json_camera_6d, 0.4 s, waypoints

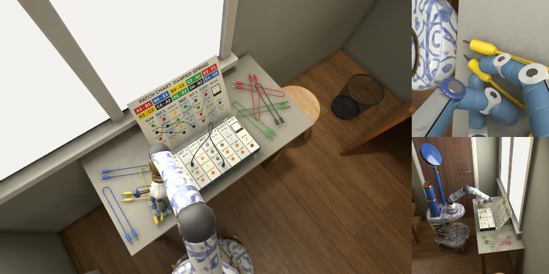R -168 296 939, -2 95 31, 0 -31 95, 17, tips 0 28 102, 11 1 144, -10 1 144. Base. Camera 995, 1 -37 -93
{"arm": {"position": [-0.168, 0.296, 0.939], "rotation": [-1.000, -0.024, -0.004, 0.004, -0.308, 0.951], "gripper": 0.017, "thumb": [0.000, 0.028, 0.102], "index": [0.011, 0.001, 0.144], "middle": [-0.010, 0.001, 0.144]}, "base": [0.000, 0.000, 0.000]}

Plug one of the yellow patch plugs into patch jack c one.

{"arm": {"position": [-0.168, 0.294, 0.930], "rotation": [-1.000, -0.025, -0.003, 0.005, -0.307, 0.952], "gripper": 0.017, "thumb": [0.000, 0.028, 0.101], "index": [-0.010, 0.002, 0.134], "middle": [0.011, 0.002, 0.134]}, "base": [0.000, 0.000, 0.001]}
